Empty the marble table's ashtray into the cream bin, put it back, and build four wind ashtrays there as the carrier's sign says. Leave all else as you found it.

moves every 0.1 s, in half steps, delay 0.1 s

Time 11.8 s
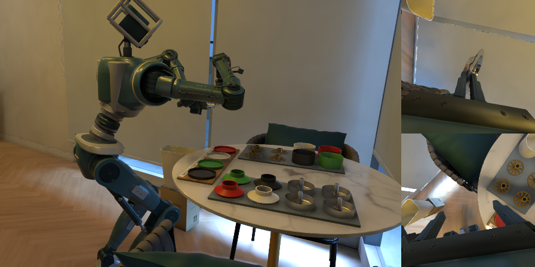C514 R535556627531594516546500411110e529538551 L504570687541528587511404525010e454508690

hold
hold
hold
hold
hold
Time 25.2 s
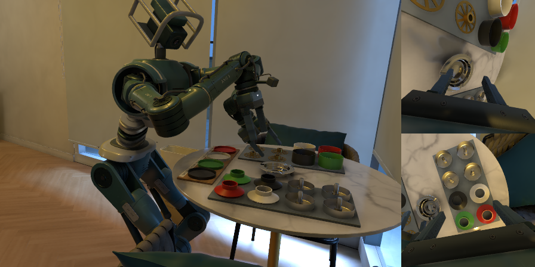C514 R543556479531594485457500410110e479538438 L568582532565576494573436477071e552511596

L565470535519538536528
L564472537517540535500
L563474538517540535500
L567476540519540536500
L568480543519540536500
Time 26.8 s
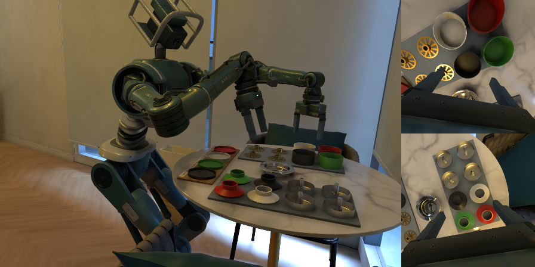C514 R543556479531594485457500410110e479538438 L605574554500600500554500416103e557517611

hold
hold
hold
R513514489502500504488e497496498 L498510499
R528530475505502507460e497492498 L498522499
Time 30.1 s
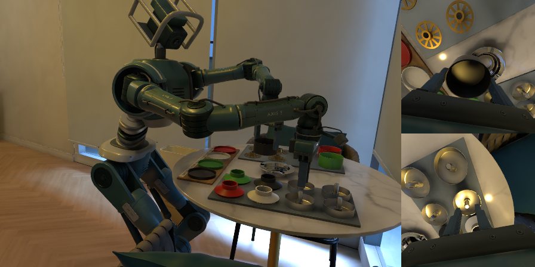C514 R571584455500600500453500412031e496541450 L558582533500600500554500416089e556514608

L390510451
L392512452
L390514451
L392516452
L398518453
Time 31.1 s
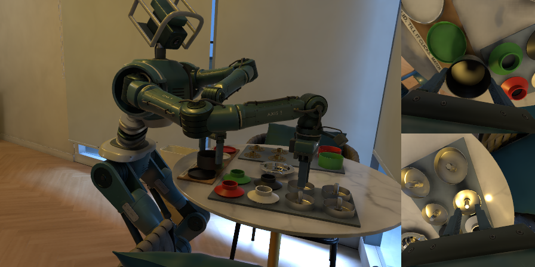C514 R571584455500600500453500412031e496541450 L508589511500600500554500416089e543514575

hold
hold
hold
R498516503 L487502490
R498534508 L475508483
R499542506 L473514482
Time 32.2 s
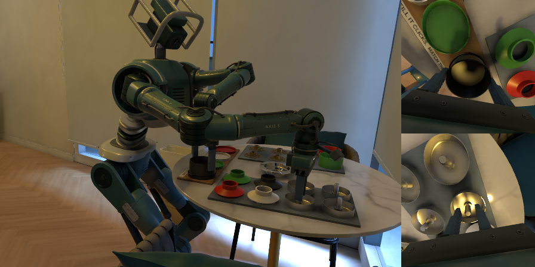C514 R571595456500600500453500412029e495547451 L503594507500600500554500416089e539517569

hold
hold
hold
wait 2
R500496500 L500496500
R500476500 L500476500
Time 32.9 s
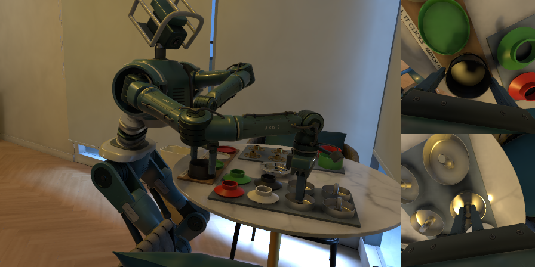C514 R571595456500600500453500412013e495547451 L503596507500600500554500416100e539518568

R495454504 L502452504500500500489
R474438522 L520436525
R448434542e465478469 L544434553500500500480
R427444560 L565456576
R411460571 L577482592502500501478e549478604
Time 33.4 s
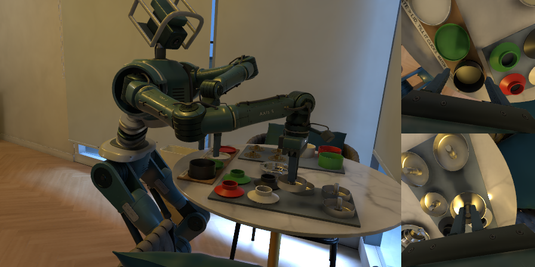C514 R563581462501600499453500412013e492543447 L509582515500600499554499416076e543512576

R404474576502500504500e452486468 L583500598
R401482577e454482472 L583508598500500500478
R400490579 L584514599
R401496577e464494482 L583518598
R401502577503500502500e469488485 L583520598503500499500
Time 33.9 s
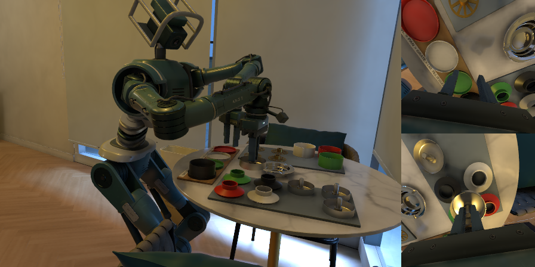C514 R538576482501600499453499412013e479540439 L531583541500600499554499416043e554510607

R401504577e480490491 L581518597
R406506573 L578516593
R415510564501500503500 L572514584
R433512554 L558508568
R449510540 L543504550
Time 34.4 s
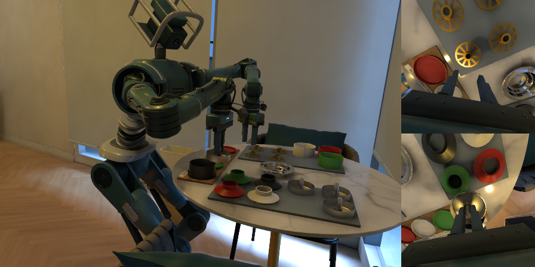C514 R514578500501600499453500411013e475539437 L552588566500600500554500416043e554514637

R472506521 L524502527
R492502507
hold
hold
hold
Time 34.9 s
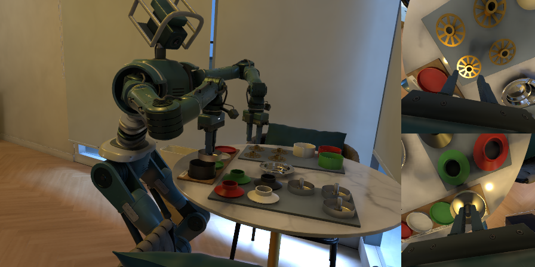C514 R509579504501600500453500412013e476540437 L556588571500600500554500416043e552516644

hold
R486504508
R471508514
R471514514
R478518510501500503500 L500502500
R487522506 L503518499
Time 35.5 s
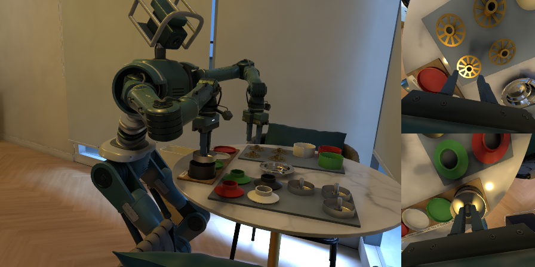C514 R504581506501600500453500411013e476541437 L556588571500600500554500416043e552516643

R496524502 L504536498e506512490
R500528500 L502548497e507512488
R501534498 L501548498e507518492
R500536500 L500538500
R500532500 L500526500500500500475
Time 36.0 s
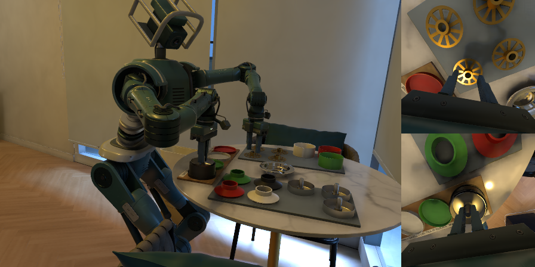C514 R503589507500600500453500412013e475545438 L556598571500600500554500416043e553519641

R498524499 L500512500
R498514499501500498513 L500504500
R500506500
hold
hold
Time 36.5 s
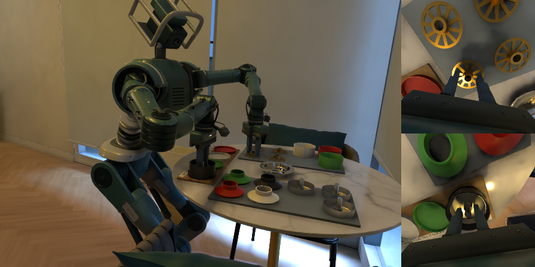C514 R503594507501600500453500411026e473548437 L556601571500600500554500416034e554521641

hold
hold
R500494500 L500496500
R500474500 L496476495
R506452497500500500513 L489452487
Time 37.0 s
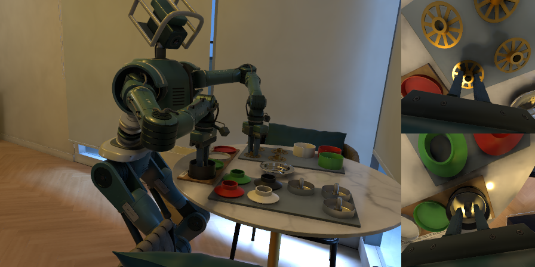C514 R503593507500600500453500411026e473548437 L556600571500600500554501416023e554521641

R535438488 L469442462
R570436478500500500530 L446442433
R598456469 L430456412e511470407
R616482462498500499540 L424470404e507472391
R625502458498500499534 L419482399e501480385
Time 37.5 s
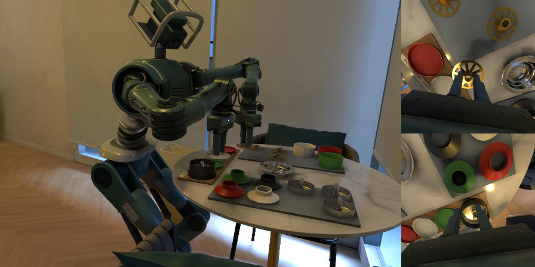C514 R519579501500600500453500411038e478541438 L544586554500600501554501416023e555514629

R625512458e541496521 L419488399
R620520460 L418492398
R609522463 L419496399
R588524472498500496500 L422498403
R563520478 L429500411
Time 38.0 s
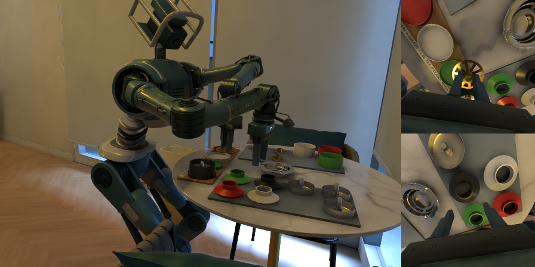C514 R550582492499600501453500411067e490541445 L522584527500600501554501416023e552511596

R532512488 L442500428
R512506495 L459500447
L479500472
hold
hold
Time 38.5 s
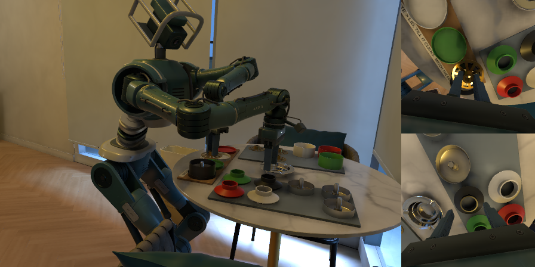C514 R556584490500600500454500411067e494542448 L511584512500600501554500416023e544513577

hold
L486502492
L470504483
L465508480
L470510483
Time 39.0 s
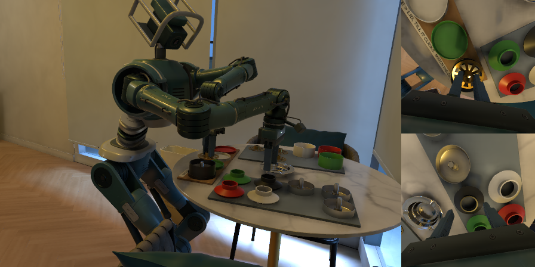C514 R556584489501600500453500411067e494542448 L507585510500600500554500416023e542513574

L481512489
L488514493
L495518497
L498522499
L500530500
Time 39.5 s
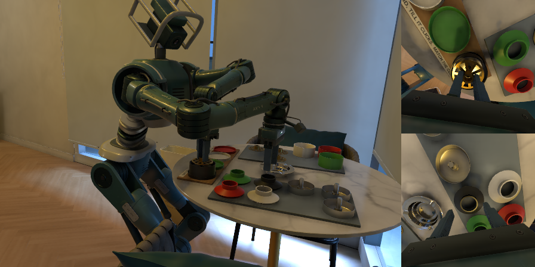C514 R556584490501600500453500411067e494542448 L503589507500600500554500416023e539515570

R500502500 L500536500
R498516499502500504500 L500530500
R494532499504500509500 L500518500500500500513
R496540500 L500508500
R498540499502500504500
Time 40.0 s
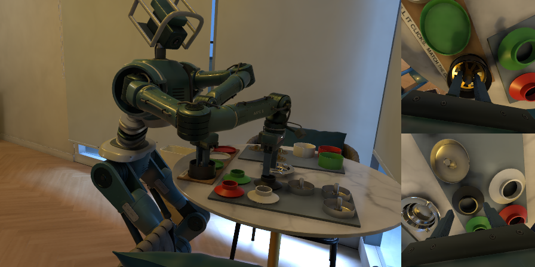C514 R556588489497600501454500411067e494543448 L503596507500600500554500416025e539519568

R498534499
R500522500500500500468 L501494498
R500510500 L500474500
R500504500 L503450502500500500507
L514422508502504497500
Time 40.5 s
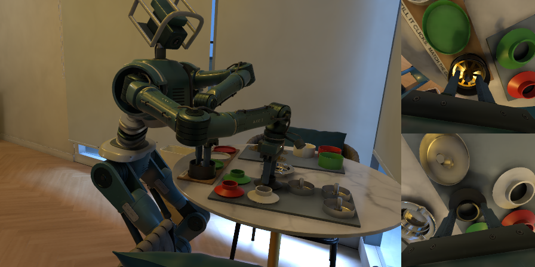C514 R556595489496600502454500411053e493547449 L503592507500600500554500416036e540518569

L530404517503506495515
L559412534502506492500e516444548
R500496500 L587434549503508490512
R500482500 L605460558506508490500
R497466501 L614480558507508488514
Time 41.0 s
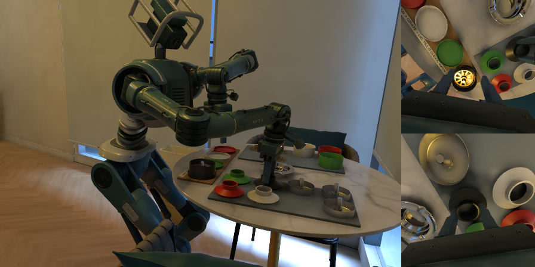C514 R556595489496600502454500411046e493547449 L518571516507600502549498413064e543505580

R483450506e496474491 L618494556505510487500
R465442512 L620504552505510487515
R441446519 L622510549505510487500
R422458524 L624514545505510487516
R411474527501500503500 L621518541505510487500
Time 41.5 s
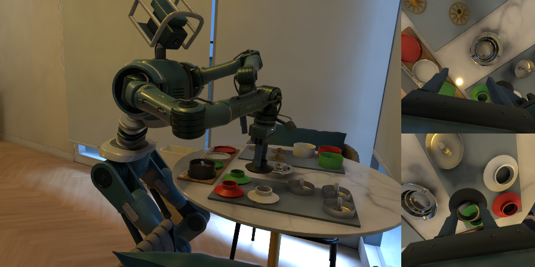C514 R546581492497600502454500411046e491541445 L550571531519598506541498409092e551505599

R405486529 L623520538506510485508e511510534
R404494531 L625522535506510485500e508512526
R404498531 L626522530505508487500e508518518
R413502527 L626524526505508487500
R427504523 L628522522503510486500
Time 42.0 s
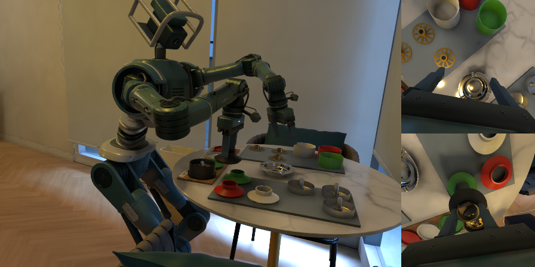C514 R521579500497600501454499411046e480541439 L584577541531595509533499405104e554509608

R441504519 L629520520503510486500
R457502515 L629520516504508489500
R477500508502500501500 L621516509503508490500
R492500502 L612512506503508490500
L591508501500506491500
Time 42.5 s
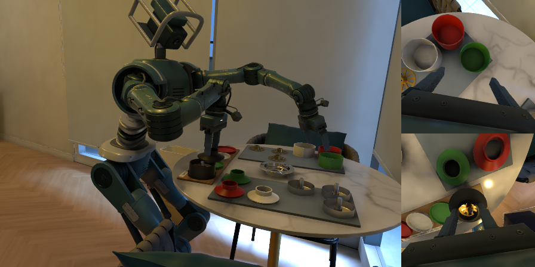C514 R509579503496600502454500411046e476541437 L615582546540591510525500403104e556518604

L567504499499504493500
L536500497500502496500
hold
hold
hold
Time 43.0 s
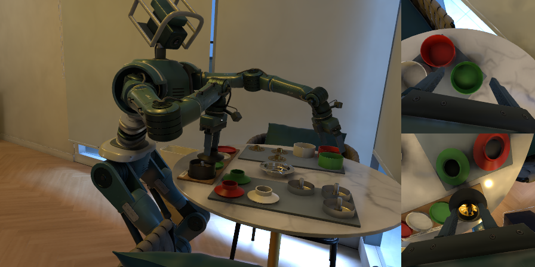C514 R509579503496600502454500411046e476541437 L630583547544589510522500402104e555525596

hold
hold
L501500498
hold
L499500497
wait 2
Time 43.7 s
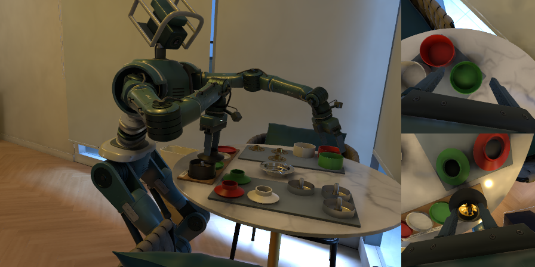C514 R509579503496600502454500411046e476541437 L630583547544589510522500402104e555525595

hold
R483502509 L500518500
R468508516 L500538500
R467514518 L500548500
R476518514501500503500 L500546500
R486520508 L498540499
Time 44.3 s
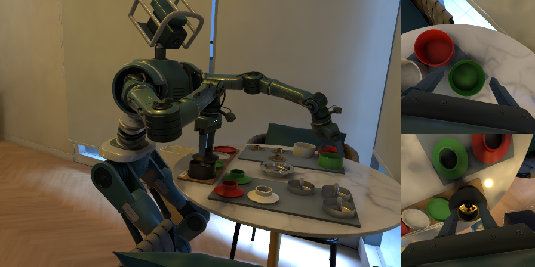C514 R504581506497600502453500411046e476542437 L630589547544589510522500402104e555528595

R496522502 L500526500500500500479
R498524499 L500512500
R500524500
R500520500 L500500500
R500524500
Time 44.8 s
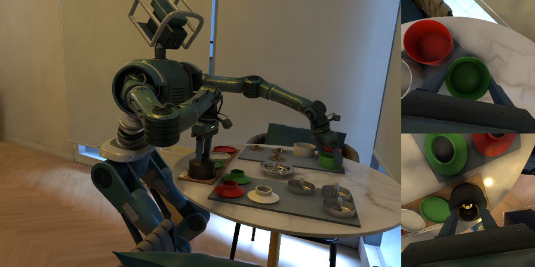C514 R503586507495600502453499411046e475545438 L630596547544589510522500402089e554532594

hold
R500522500
R501506498
R501490498e503488499
R501486498
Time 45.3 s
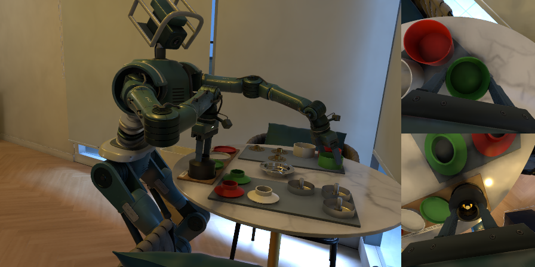C514 R503586507496600502453500412046e475545437 L630596547544589510522500402089e554532594

hold
hold
hold
R500504500 L493482501
R500510500501500498518 L482464499500498500500
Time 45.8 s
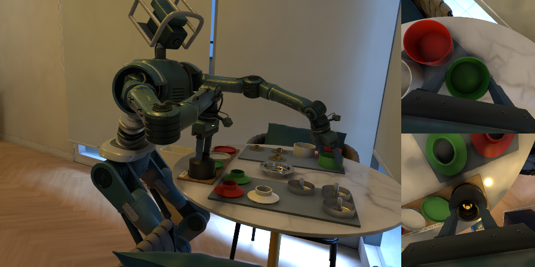C514 R503585506495600502454500411046e475543437 L630595547544589510522500402089e554532594

R499508502 L454456497500494500500
L422464492500494500500
R500500500 L402474490500492500500
R501494498 L390484490500490500500
R504476498 L384492489500490500500e497462514
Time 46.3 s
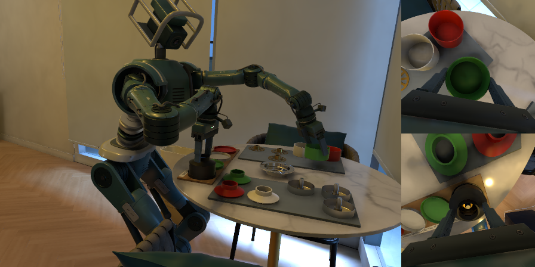C514 R503586507496600503454500411064e474544437 L612586545544589512527499404089e556520603

R512458495498500499492 L384496489501490503500e494466503
R545452486 L384500489501488503500
R578460476498500499489 L384502489502488501500
R602480466 L383504487500488500500
R612498460499500497491 L385504488499488502500
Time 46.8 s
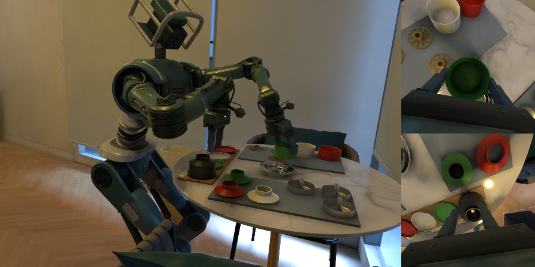C514 R515576503496600502454500411048e478540438 L581585542543589517537500407089e554512603

R615510460 L384506489501488503500
R615516460498500496493 L384506489502490501500
R615520460496500495500e544500527 L385506488500490500500
R618522459e547498531 L385506488500488500500
R617524461499500495500e549496535 L384508489501490503500
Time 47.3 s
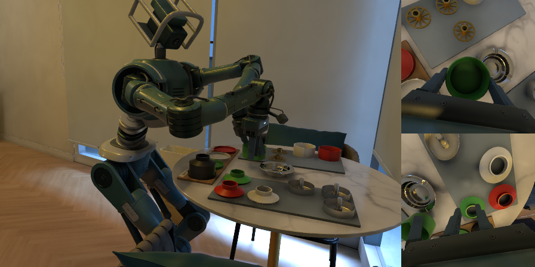C514 R546578492497600501453500411032e488540444 L550587538541589521546499411089e551511593

R615524460499500495500 L387508489501490503500
R610518461496500495500 L396504489500492500500
R601514463 L405502489500492500500
R581510470498500496500 L423502493
R560506479 L446502494500496500500
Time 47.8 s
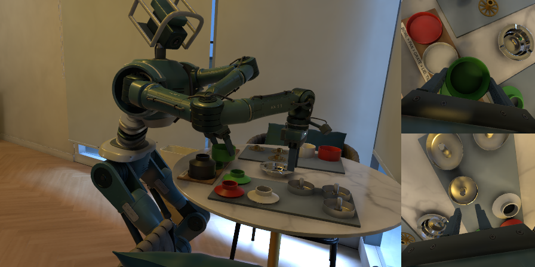C514 R574583483499600501453500412032e503539456 L521588535539589524553500415089e544512577

R534504489 L471500498
hold
hold
L500500500
R500504500 L498502499
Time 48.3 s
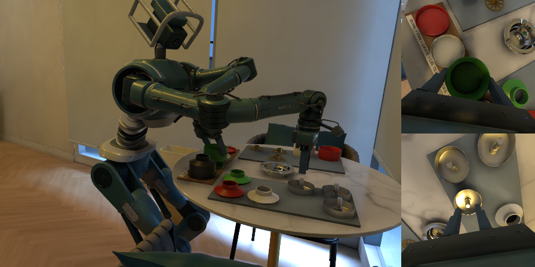C514 R580584481500600500453500412032e507538461 L516588534539589525554500416089e541513573

R499516502 L489504496
R498532503 L482506492
R496542502 L482512492
R499542502 L486518492
R500534500 L493520496
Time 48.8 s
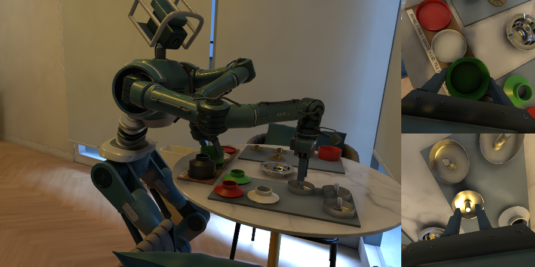C514 R580590481500600500453500412032e507541461 L513590533539589525554500416089e540514570

R500522500501498498476 L498520499
R500510500 L500518500
R500504500500500500500 L500516500499500502511
hold
L500502500500500500500
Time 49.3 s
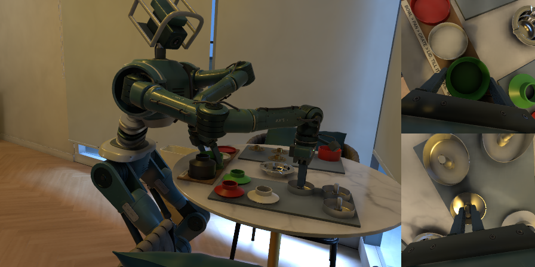C514 R580595481500600500454500411013e506544461 L512595533538589524554500416096e539517568

hold
hold
hold
R499496502e499490497 L500496500
R496480502 L500476500
R491458508 L501452503500500500495
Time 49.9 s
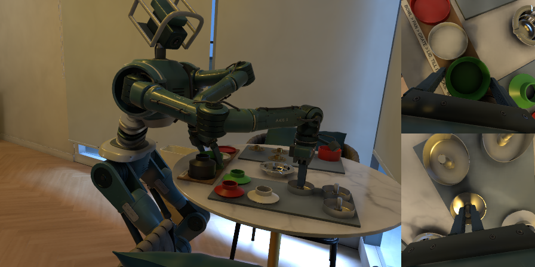C514 R580595482500600500454500411013e506543461 L512595532538589524554500416100e539517568

R470444524 L507426508499500502500
R444444542 L517414519497500505484
R423454558 L541436546495500509500
R413466568 L564468573493500512483
R407480574501500503500e478502478 L577494587491500516500
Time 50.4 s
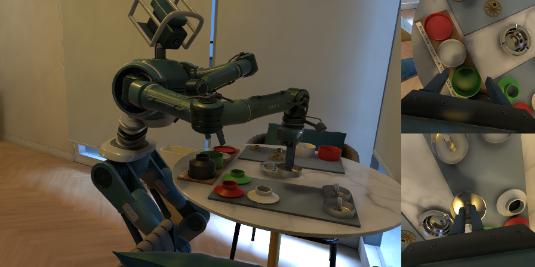C514 R569582490501600500454500411013e502540455 L516578537535591522554500416083e544508580

R405488575e482502483 L576510589490500517480e549510652
R403492574e486504488 L576518589490500517500
R403494574e494496494 L575522586490500517483
R403498574502500504500e500498500 L577526587490498517500
R404500572e508494507 L577526587488498516500
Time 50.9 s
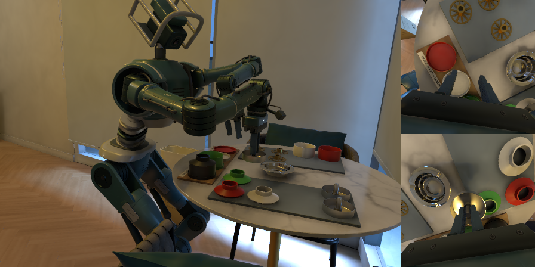C514 R546579507502600499454500411013e497540451 L535579559522597514554500416050e556512621

R410502569e515480513 L574526588489500515500
R418500564e521480519 L575522586491500516500
R433500549e520490521 L573518583492500514500
R451502537 L567516577493500512500
R476500518 L552510562495500509500
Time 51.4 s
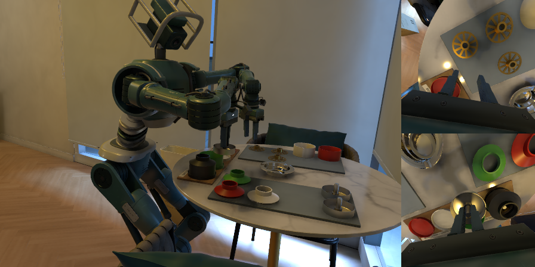C514 R521579526501600500454500411013e501537454 L556586585505600503554500416044e546522657

R492500507 L539506545497500505500
L521502524
hold
hold
hold
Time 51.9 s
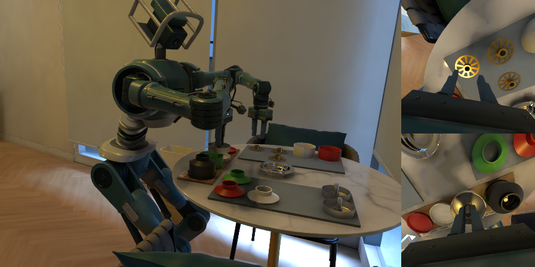C514 R518579528501600500454500411013e502537455 L565588596500600500554500416044e541524666

R483504509 L500518500
R467508518 L499536502
R467512518499500502500 L498546503
R476516514 L499548502
R489520507 L500538500e503506499
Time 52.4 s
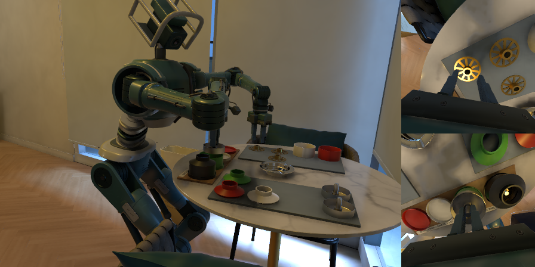C514 R513581531501600500454500411013e504538457 L565594596500600500554500416044e541527665

R496522502 L500524500500500500474
R498528499 L500512500
R500536500 L500506500
R500536500
R500532500
